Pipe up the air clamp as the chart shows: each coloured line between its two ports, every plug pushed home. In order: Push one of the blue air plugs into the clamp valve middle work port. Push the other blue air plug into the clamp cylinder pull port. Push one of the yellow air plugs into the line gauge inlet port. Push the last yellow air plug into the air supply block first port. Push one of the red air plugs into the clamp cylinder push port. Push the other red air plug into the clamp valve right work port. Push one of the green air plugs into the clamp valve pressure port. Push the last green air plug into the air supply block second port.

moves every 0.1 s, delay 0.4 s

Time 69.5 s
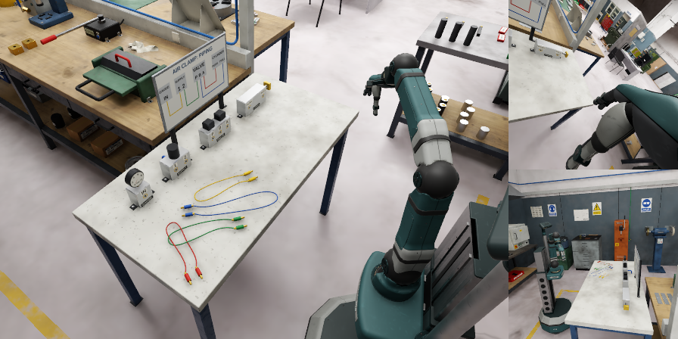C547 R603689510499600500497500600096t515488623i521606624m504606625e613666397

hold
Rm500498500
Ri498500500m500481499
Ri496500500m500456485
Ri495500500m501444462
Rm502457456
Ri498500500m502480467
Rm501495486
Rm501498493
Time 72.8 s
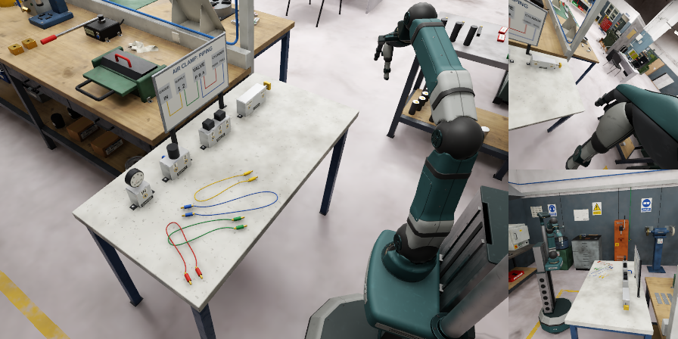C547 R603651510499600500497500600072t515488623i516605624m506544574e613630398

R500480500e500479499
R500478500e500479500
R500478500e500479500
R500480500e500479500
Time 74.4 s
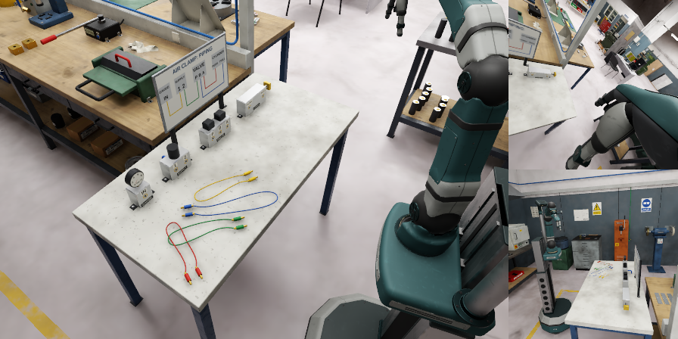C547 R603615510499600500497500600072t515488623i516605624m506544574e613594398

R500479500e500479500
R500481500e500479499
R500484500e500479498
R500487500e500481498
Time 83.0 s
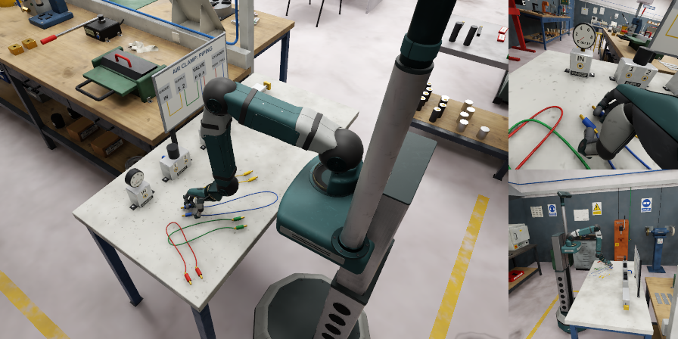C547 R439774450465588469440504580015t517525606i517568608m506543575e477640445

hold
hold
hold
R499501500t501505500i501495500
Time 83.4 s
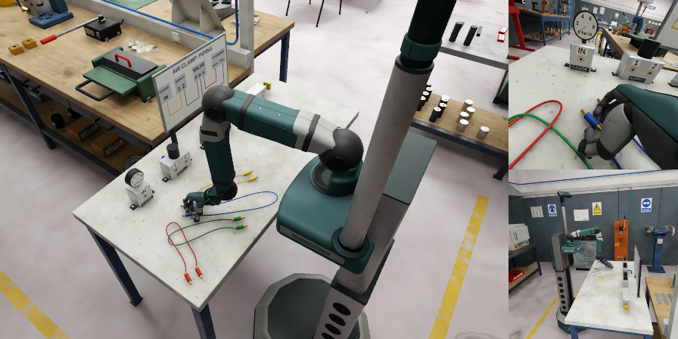C547 R438777451464588470440503580015t517525606i517568608m506543575e477643445

R498503501
Ri500495500
Ri500495500
Rt500502500i500495500
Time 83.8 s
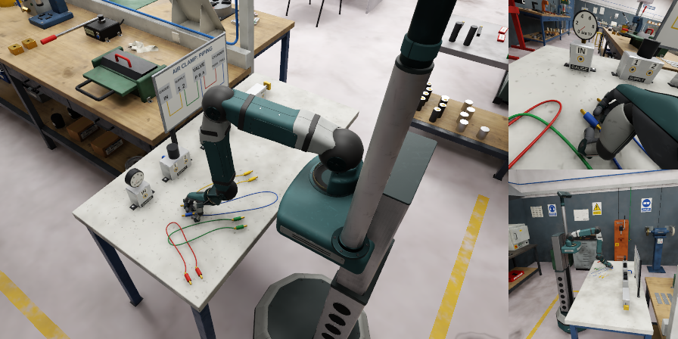C547 R438778451464588470440503580014t517526606i518567608m506543575e477644445

Rt500502500i501495500
Rt500503500i501495500
Rt500502498i500497498m500500499
Rt501510495i502491494m500500497
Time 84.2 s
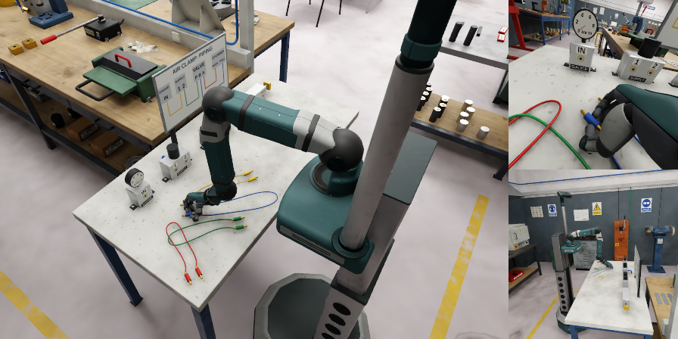C547 R437778451464588470440503580007t518530606i518561608m506543575e477644446

Rt502517490i503485489
Rt501514493i502488493m500500497
Rt501510496i501489495m500500497
Rt501507497i500491496m500500497
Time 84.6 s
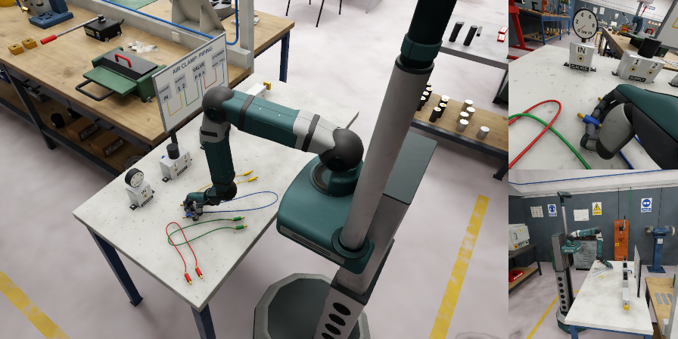C547 R437778451464588470440504580003t518533605i519557607m506543574e477644446

Rm500500497
Rm500500497
R500497500
R499484503499501500500m500500497
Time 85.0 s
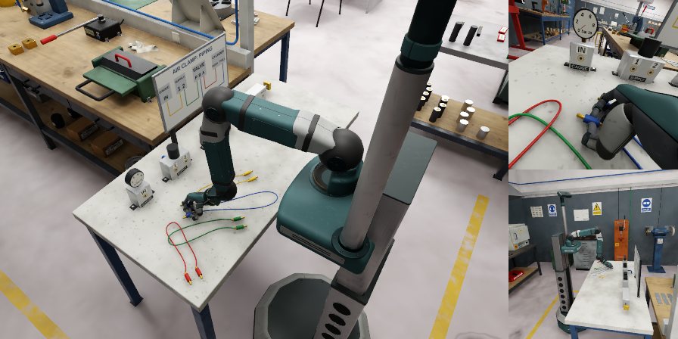C547 R437778451464588470440503580001t517534605i518557607m506544570e477644446

R499470510498504500500
R502461526496509499500m500500497
R507460543493515497500
R512469558491521496500t502508496i502490495m500501498
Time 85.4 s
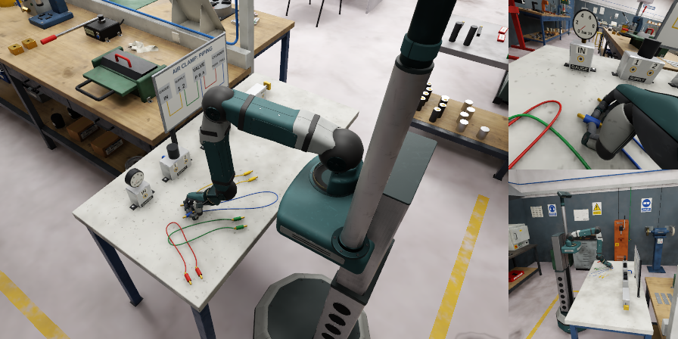C547 R437776452464588469441504580001t518534605i518557607m506544566e477642446

R516480566490524496500t502510495i503489493
R520489570490525497500t502512494i503487492
R524494571490526497500t502514492i502485490
R530498570490525497500t503517491i499484489
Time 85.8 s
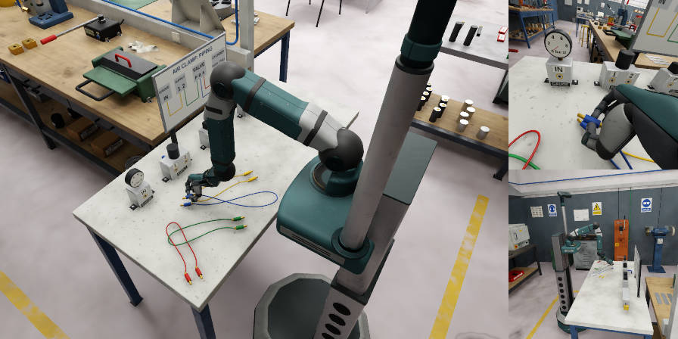C547 R439760468460587469459513590001t518534605i518557607m506544564e486626453

R533500569490525498500t503518489i503482488
R536504567490525499500
R540507565491525499500
R543509563491524499500
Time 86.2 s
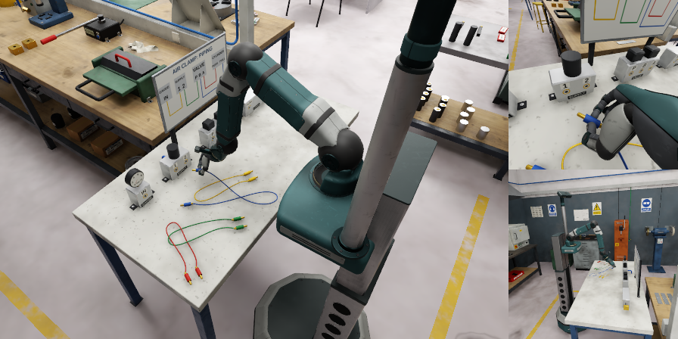C547 R448757496453584472494529596001t518535605i519557607m506545563e497622466

R544511562492523499500
R541514559492522499500
R534516555493520500500
R519516544495513500500
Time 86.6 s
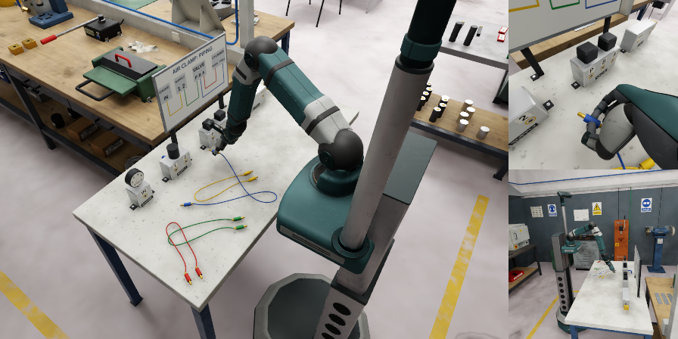C547 R463759523445581479528542586001t518535605i519557607m506545563e508626479

R506515531498506500500
R500509517499503500500
R501503506500501500500
Rt503516491i504483488
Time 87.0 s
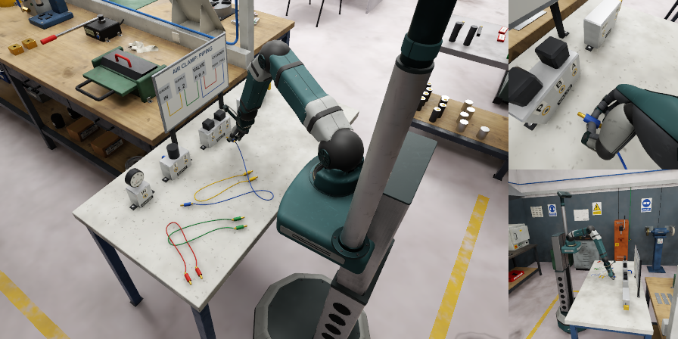C547 R475765545441579486550550571001t518535605i519557608m506545563e516636488

R501500500t502512494i503487492m500501499
Rt502508496i502490494m500501498
R498501501t501506497i502492495m500501499
R491501506500498499500
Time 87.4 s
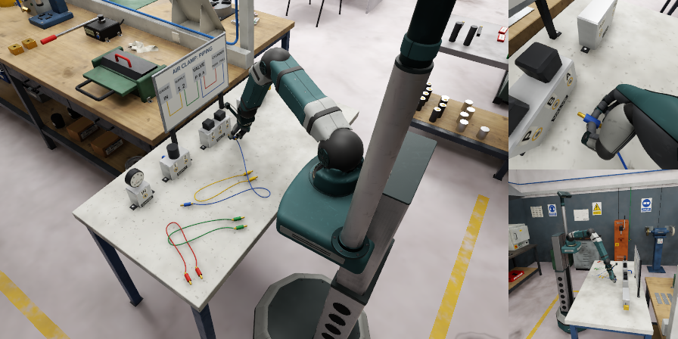C547 R475768549441579486552550569001t518535605i519557608m506545563e517640490

R484502511499495498500m500500501
R483503512498495498500
R485501510499496498500i501491495
R489500507t501509496i501489494
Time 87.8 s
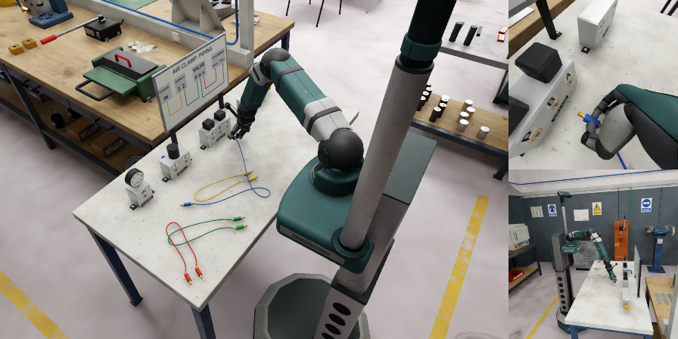C547 R474768550441579486551550570002t519534606i519557608m506546562e516641490

R492500506500500500500t501507497i501491495
R492499506499502500500
R493499505498502500500
R496500503
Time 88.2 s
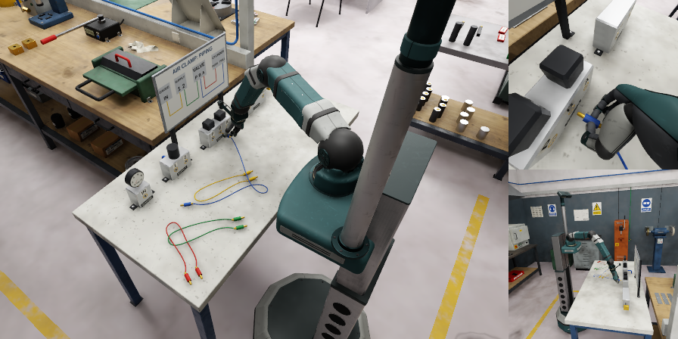C547 R467769554444581481548550572002t519534606i518557608m506546562e514647490

R498500501499501500500t501508496i502490494
Rt501510495i502489493
Rt502512494i503487492
Rt502515492i503484490
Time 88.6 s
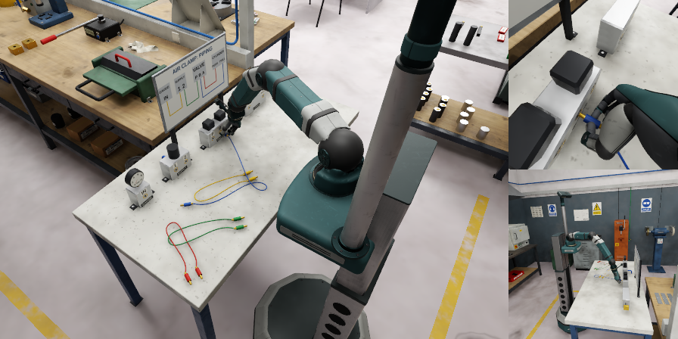C547 R465769556444580480550552570002t518534606i518557608m506546562e513650490

R497499503497504500500t503517490i504483488
R494499504494507499500t503518490i504482488
R493499505493508498500i504482487
R493500506493508498500
R493499506495506499500
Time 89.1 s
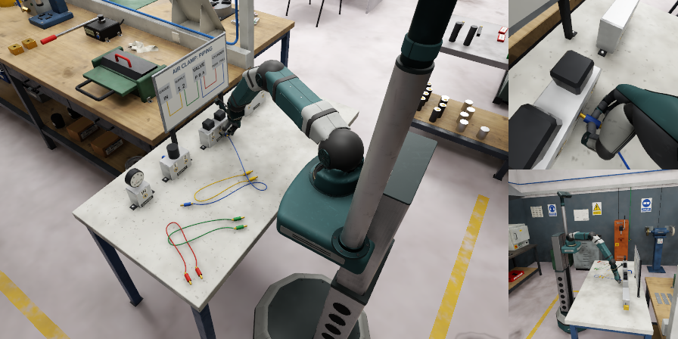C547 R465769556444580480551552569002t518534606i519557607m506546562e513651490

R493499506496504499500
R493499506498503499500
R493500506499502500500t505518489i504482488
hold
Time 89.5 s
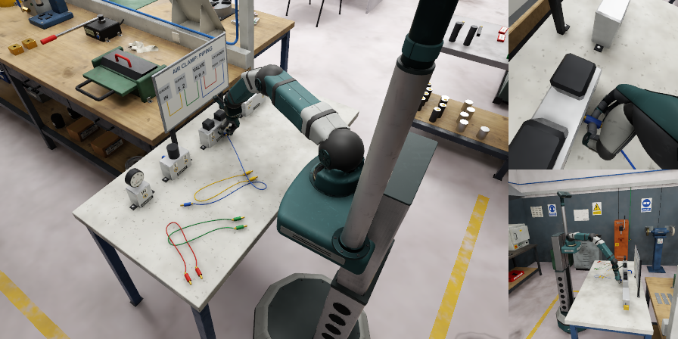C547 R463769557443579479559558557001t516535605i519557607m506546562e512656490

hold
R499500502t504514493i503486491
R502499500500500500500t502505498i501495498
R503499499t500499500i500501500
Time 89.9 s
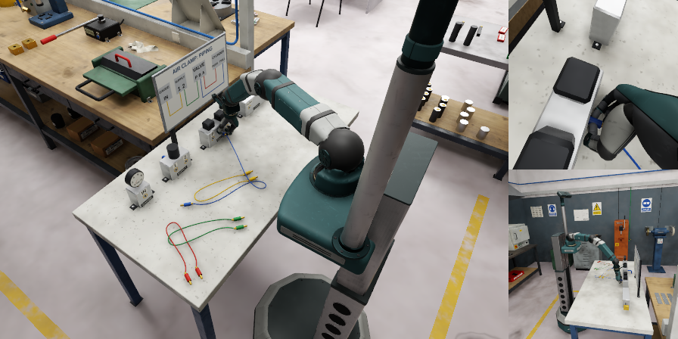C547 R462769558443579479562559553001t515535605i519557607m506546562e512658490

R503497499t500496500i500503500
R508488494t499495500i499504499
R513477486t500491501i498510499m500499505
R509473467504494501500t502494501i499509499m500499506
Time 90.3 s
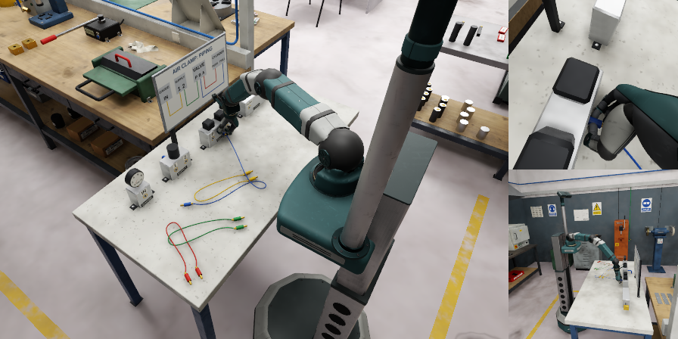C547 R462768558443579479562559553002t515535606i519557608m506546562e512656490

R501476449508486502500i499506499m500500506
R491483438511479503500t502500500i500501500m500500506
R484490434512475503500m500499505
R479496433514472503500i500498501m500499504
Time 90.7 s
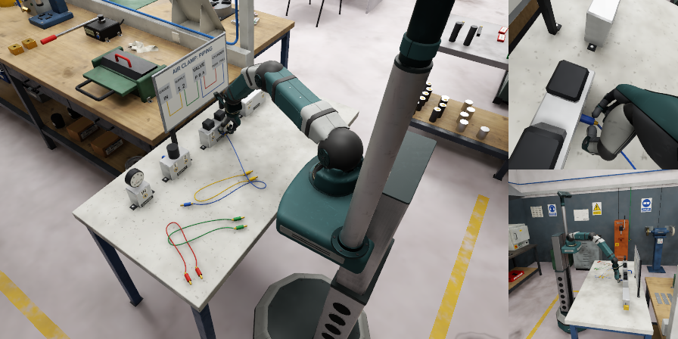C547 R466762554443579479561558554012t514528606i517566607m506545565e513641488

R476499433516470503500m500499503
R474501432517469503500
R473502432517469504500
R472504432517470504500
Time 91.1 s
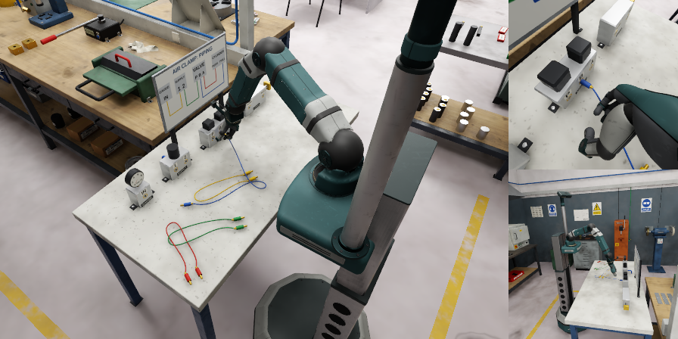C547 R462756527447581475537549579015t517526607i517569607m506544572e508624478

R472506432517470504500
R472509433515472504500
R474511438512476504500
R480516450507483503500
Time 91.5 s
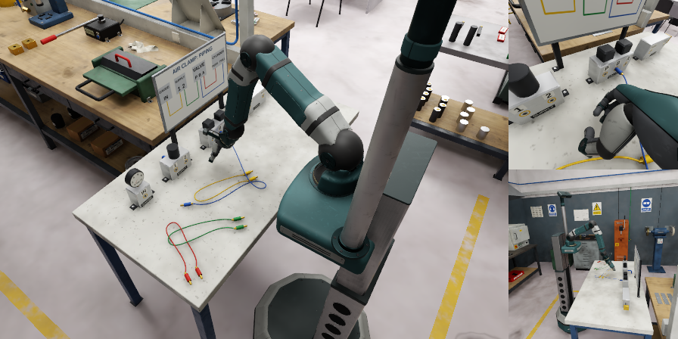C547 R453756500455585474494527596014t517526607i517568608m506543574e498621467

R485519465504489502500
R491513481
R496505492500499501500
hold
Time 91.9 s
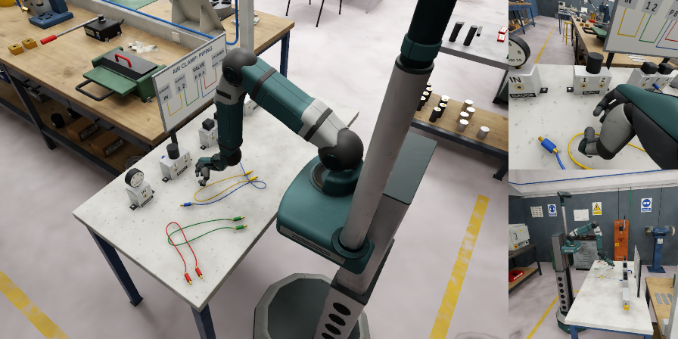C547 R443760474460588476457506590014t517526607i517568608m506543574e487627456

hold
R500500500500500500500
hold
R495505497500499500500
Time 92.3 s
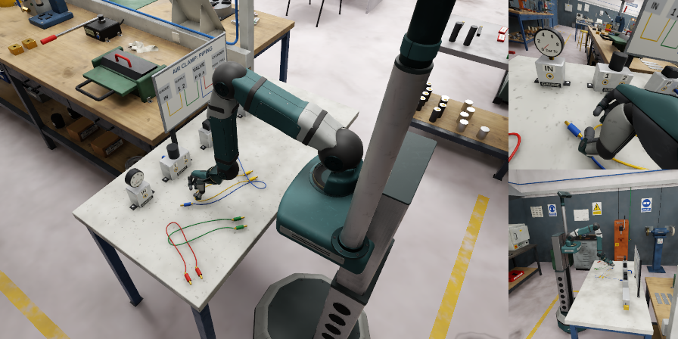C547 R440765467460588475451503587014t517526607i517568608m506543574e484631454

R487513492500497500500
R484520491500497500500
R488525493500497499500
R494523496
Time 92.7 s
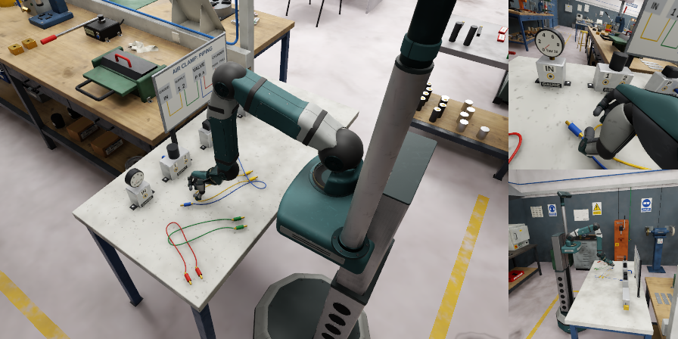C547 R439765467461588474450503587014t517526607i517568608m506543574e484632453

R498518498
R500511500
hold
hold
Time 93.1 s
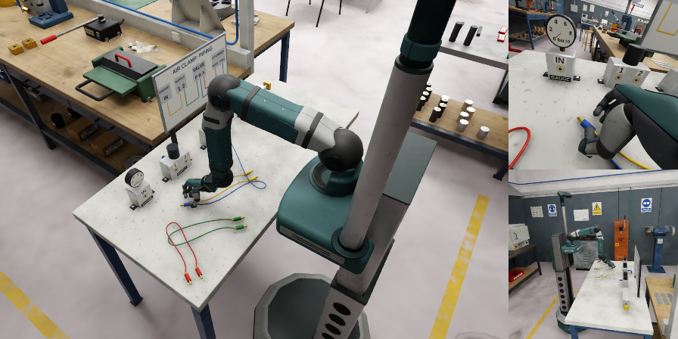C547 R434775464463589473447504585014t517526607i517568608m506543574e480641452

R500500500
hold
Rt501504500i501495500
R500502500
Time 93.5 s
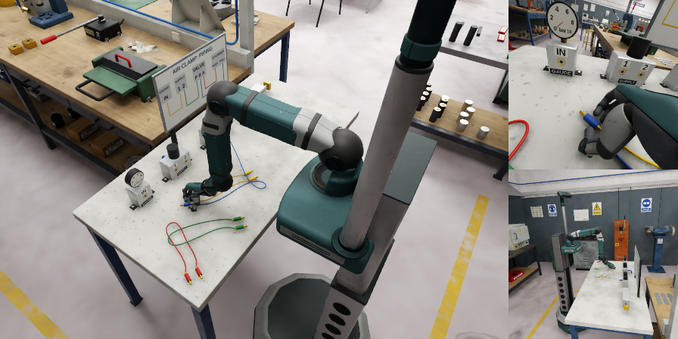C547 R434778463462588472447504585014t517526607i517568608m506543574e479644452

Ri501495500
Rt500502500i500495500
Rt500502500i500495500
Rt500498500i500495500
Rt500497500i501495500
Rt500503498i500497498
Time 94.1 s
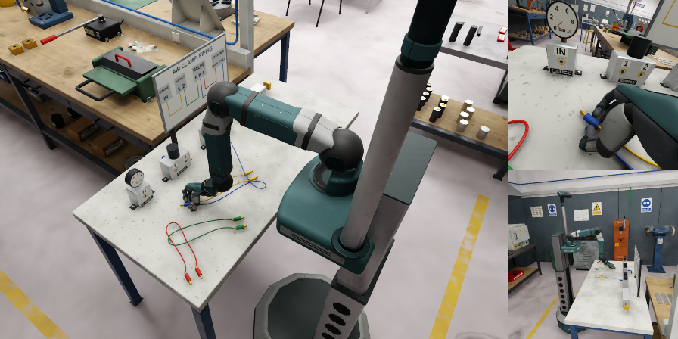C547 R434778464462588473447504585008t518530607i518563608m506543574e479645452

Rt501512495i502491494m500500497
Rt502520491i503486490
R500500500t502514493i503488492m500500497
Rt502510496i502490495m500500497
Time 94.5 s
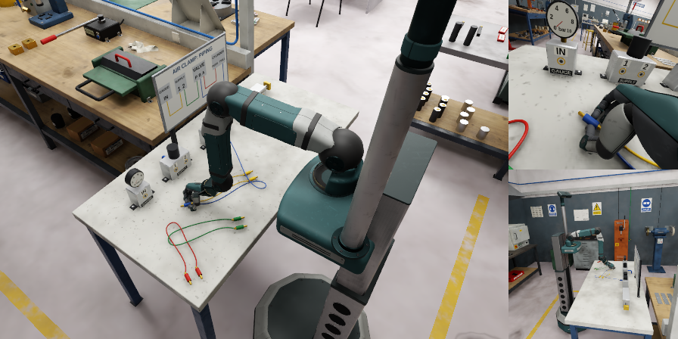C547 R434778464462588473447504585006t517529607i519557608m506543574e479645452

Rt502507498i502492497m500500497
Rm500500497
Rt501507497i501491495m500500497
hold
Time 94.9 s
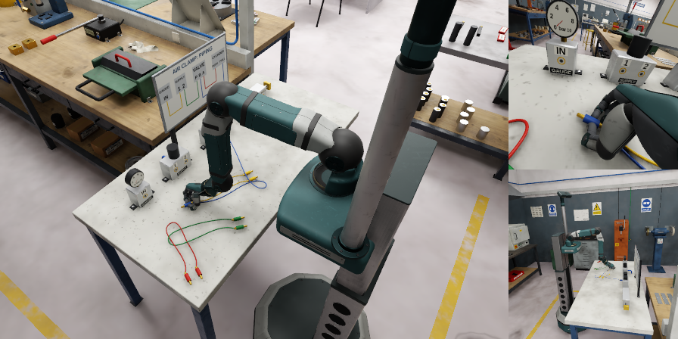C547 R434778463462588473447504585001t517534605i519557606m506543571e479645452

R501494502500501500500m500500497
R504481505500502500500
R511471514500504500500m500500497
R521466526499507499500
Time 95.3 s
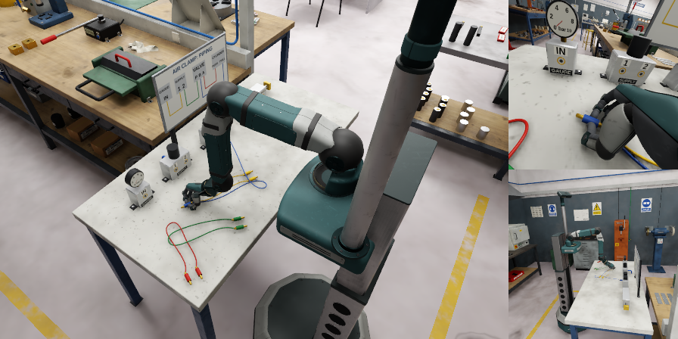C547 R434778463462588473447504585001t518534606i520557608m506543567e479645452

R530468536499511498500m500501498
R535472543499513498500t501509496i501489493
R538477547499514498500t502511494i502487491m500501499
R540481549498514498500t502513493i503485490
